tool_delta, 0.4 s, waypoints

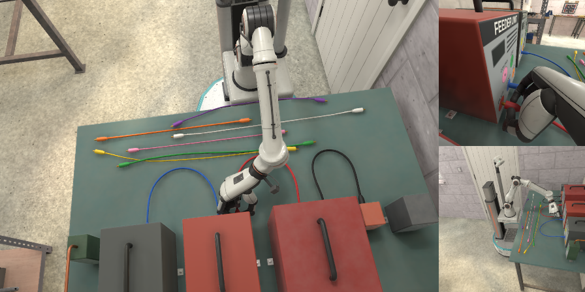R -20 1186 233, 3 85 -53, -100 0 -6, 4, tips 24 47 154, 26 82 156, 9 64 89, -15 61 79, -31 60 72. Base. Camera 2021, -7 92 40, 100 7 0

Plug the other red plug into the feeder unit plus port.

R506499498500500500496t502511496i502489495m500500500r500500500l501499500 B500500500
